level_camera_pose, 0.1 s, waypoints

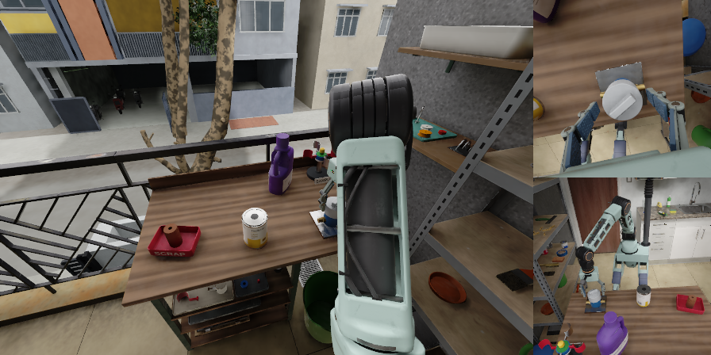R 255 532 555, 0 100 0, 95 0 30, 101. Base. Camera 642, 0 60 80, 100 0 0
R564633389500600500595500530101 B500500500

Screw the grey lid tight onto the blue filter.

R563621388500600500596500530101 B501500500
